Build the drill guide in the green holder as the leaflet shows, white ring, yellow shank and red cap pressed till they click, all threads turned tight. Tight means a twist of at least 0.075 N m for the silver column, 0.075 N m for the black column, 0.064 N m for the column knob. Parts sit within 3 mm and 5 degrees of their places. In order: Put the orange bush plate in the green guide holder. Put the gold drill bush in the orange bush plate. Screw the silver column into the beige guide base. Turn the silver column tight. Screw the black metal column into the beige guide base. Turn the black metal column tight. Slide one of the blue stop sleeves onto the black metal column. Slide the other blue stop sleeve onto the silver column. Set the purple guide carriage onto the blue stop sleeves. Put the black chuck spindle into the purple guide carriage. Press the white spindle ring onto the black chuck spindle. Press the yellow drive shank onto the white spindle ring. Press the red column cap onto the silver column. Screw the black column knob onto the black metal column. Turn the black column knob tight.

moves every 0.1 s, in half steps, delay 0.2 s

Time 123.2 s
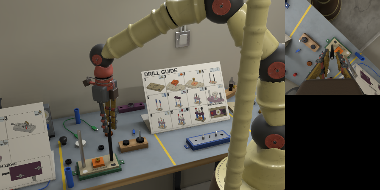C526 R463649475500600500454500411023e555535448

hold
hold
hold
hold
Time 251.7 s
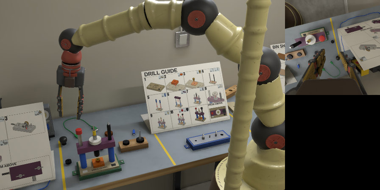C526 R426635481481598505402481489052e539544450

R457572564502504500500
R459574562498504492500
R461572562497504488500
R465562554495502486500e416610546
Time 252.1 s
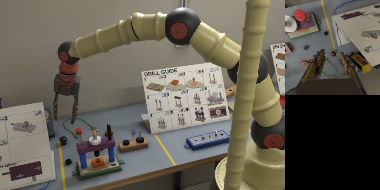C526 R416650495479597507403479491052e530553457

R472552547495502484500
R476546539495502484500
R478544533497502486500
R483548529497502488500
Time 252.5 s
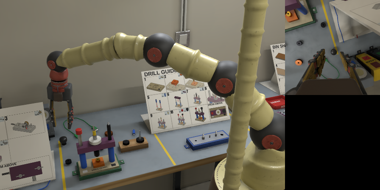C526 R408664507491600502401491493052e514573467

R491546522496502492500
R500536510498500496500
R504520500
hold
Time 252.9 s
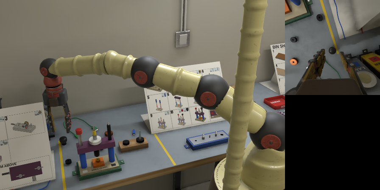C526 R404674512500600499400500495052e503594473

hold
hold
hold
R506508496
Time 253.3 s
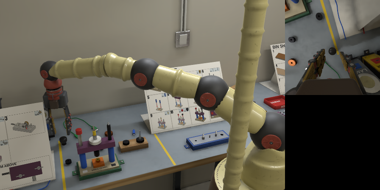C526 R404676512500600500400500494052e503596474

R506520496
R506540496
R504550498
R504546498
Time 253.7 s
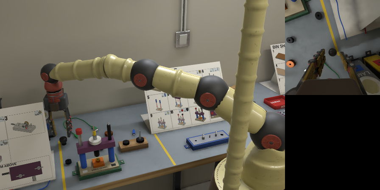C526 R404679512500600500400500494052e502597474

R504528498
R506510498
hold
R504496498
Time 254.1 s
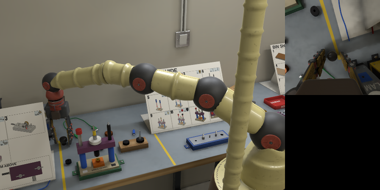C526 R404689512500600499400500494052e502600474

hold
R504498498500500500471
hold
hold
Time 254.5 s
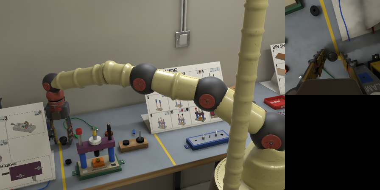C526 R404689512500600500400500494052e502600474

hold
hold
hold
hold
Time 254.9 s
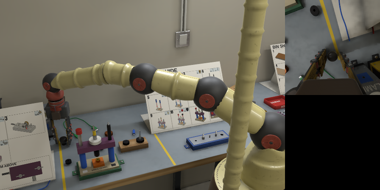C526 R404689512500600500400500494040e502600474

hold
hold
hold
hold
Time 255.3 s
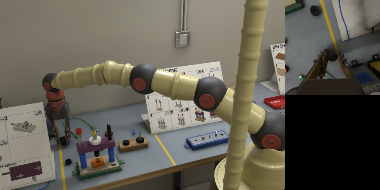C526 R404689512500600500400500494031e502600474

hold
R504488498
R504476498
R504450498
R508428496
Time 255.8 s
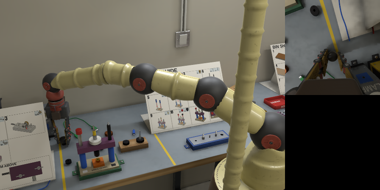C526 R404689512500600500400500494031e502600474

R516408491502496504500
R525404485503490510500
R535416478507484514500
R545440472509480516500
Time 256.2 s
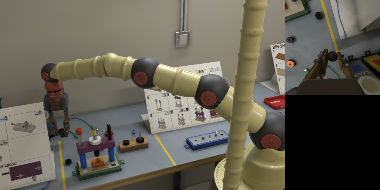C526 R405676512499600500400499493031e504592473

R552456467509478518500
R556454465511476519500
R560448463511472517500
R566442457513468513500
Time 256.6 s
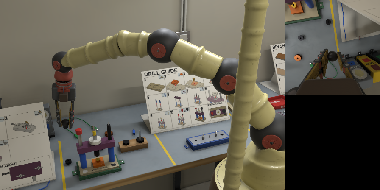C526 R413662506485599505403487479031e519567466

R572438454513468511500
R579436450512466505500
R581434450510464498500
R581436450506464490500
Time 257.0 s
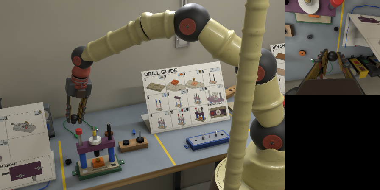C526 R427651498472595511412479457031e540548456

R578438452503466484500
R572444456501466478500
R568452457499468474500
R566464457495470472500
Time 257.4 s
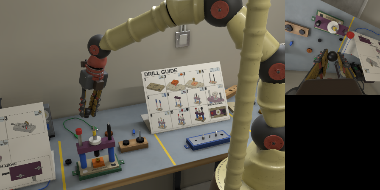C526 R444638487473596509426485434031e557537449

R564478461493472472500
R560496465493474474500
R550510470493480476500
R527520481495488486500
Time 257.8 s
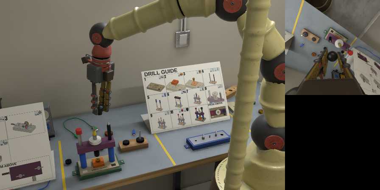C526 R457631478489599503441496419031e562534446

R508522494498496494500
R502512500
hold
hold
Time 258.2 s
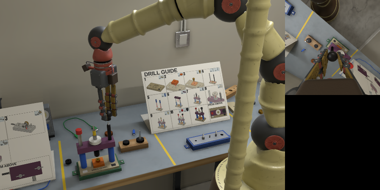C526 R464635474500600500450500414031e560534446

hold
R504504498500498500500
R502512500500496500500
R502510500
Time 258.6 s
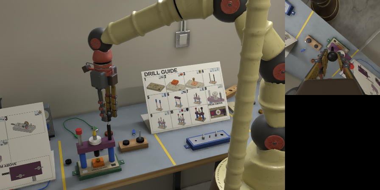C526 R464635475500600500449500414031e560534446

R502502500
R504498500
R504498498
R504500498
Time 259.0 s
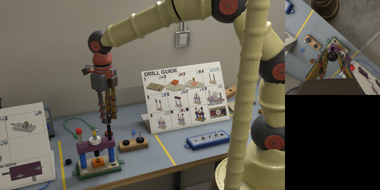C526 R463638475500600500451500413031e559535446

hold
R504500498
hold
R502500498
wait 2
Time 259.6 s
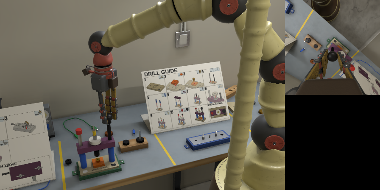C526 R464638475500600500451500413031e559535446

hold
R504500498
R504502498
R504504500
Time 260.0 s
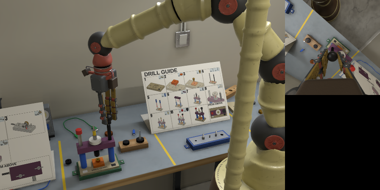C526 R463639475500600500451500413031e559535446

R504504498500508500500
R504502498500546500500
R504500498500588500500
R504500498500608500500
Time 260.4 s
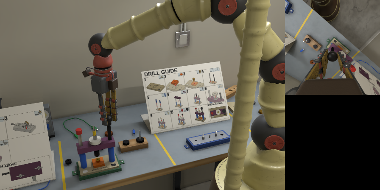C526 R463640475500600500449500414031e559535447

R502500498500614500500
R502500498500614500500
R504500498500614500500
R504500498500614500500
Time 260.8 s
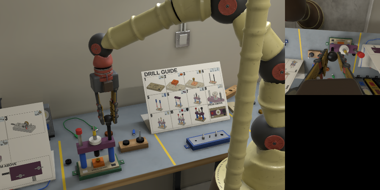C526 R463640475500600500405500469031e559535447

R504500498500614500500
R504500498500614500500
R504500498500614500500
R504498498500614500500
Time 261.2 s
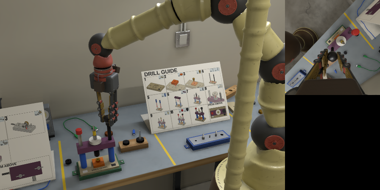C526 R463640475500600500408500540031e559535447

R504498498500614500500
R504498498500614500500
R504498498500614500500
R504498498500614500500
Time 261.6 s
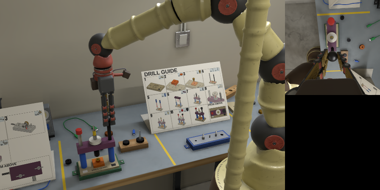C526 R463640475499600500469500595031e559535447

R504498498500612500500
R504498498500612500500
R504498498500612500500
R504498498500614500500
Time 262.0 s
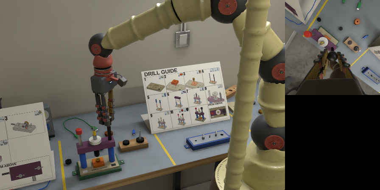C526 R463640475499600500559500581031e559535447

R504498498500614500500
R504498498500612500500
R504498498500612500500
R504498498500612500500
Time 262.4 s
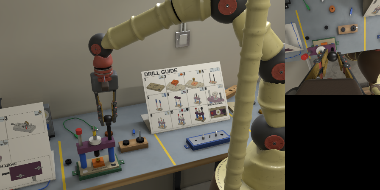C526 R463640475500600500599500510031e559535447

R504498498500612500500
R504498498500614500500
R504498496500614500500
R504498496500612500500
